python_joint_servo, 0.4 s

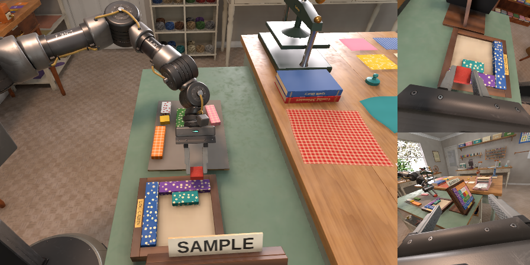R joints -3 51 52 135 -64 15 -100, 429 -382 293, 76 65 -7, 65 -75 12, 110. L joints 102 45 -121 87 -26 32 -110, 623 231 101, 16 -69 -70, -98 -22 0, 36. Torso joints 673. Base. Camera 708 -221 681, -13 71 -69, 98 17 0
right.servo_j([-0.050, 0.883, 0.911, 2.358, -1.114, 0.260, -1.752])
right.gripper.move(0.110)
left.servo_j([1.783, 0.791, -2.107, 1.518, -0.449, 0.559, -1.922])
left.gripper.move(0.036)
torso.move(0.673)
base.move(0.000, 0.000, 0.000)

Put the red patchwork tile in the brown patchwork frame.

right.servo_j([-0.047, 0.888, 0.911, 2.360, -1.114, 0.259, -1.744])
left.servo_j([1.741, 0.721, -2.047, 1.695, -0.416, 0.330, -1.782])
left.gripper.move(0.027)
torso.move(0.670)
